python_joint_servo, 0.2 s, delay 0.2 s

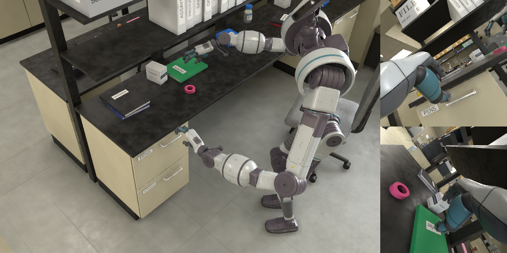R joints -2 46 21 101 87 -31 -66, 613 -585 888, 61 -12 -79, 71 52 47, 75, tips 21 11 153, 30 106 155, 6 106 154. L joints 33 34 -49 92 21 15 13, 664 4 777, 58 -58 -58, -42 39 -82, 53, tips 22 -21 153, 30 -94 155, 6 -95 154. Torso joints 517. Camera 611 1537 2319, 0 -72 -69, -100 0 -1
right.servo_j([-0.031, 0.798, 0.372, 1.771, 1.517, -0.541, -1.156])
right.gripper.move(0.075)
right.move_thumb(0.021, 0.011, 0.153)
right.move_index(0.030, 0.106, 0.155)
right.move_middle(0.006, 0.106, 0.154)
left.servo_j([0.568, 0.597, -0.861, 1.600, 0.375, 0.262, 0.235])
left.gripper.move(0.053)
left.move_thumb(0.022, -0.021, 0.153)
left.move_index(0.030, -0.094, 0.155)
left.move_middle(0.006, -0.095, 0.154)
torso.move(0.517)

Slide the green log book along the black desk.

right.servo_j([0.177, 0.868, 0.198, 1.556, 1.349, -0.500, -1.231])
right.move_thumb(0.022, 0.011, 0.153)
right.move_middle(0.006, 0.105, 0.155)
left.servo_j([0.580, 0.595, -0.879, 1.590, 0.365, 0.262, 0.234])
left.move_thumb(0.022, -0.022, 0.153)
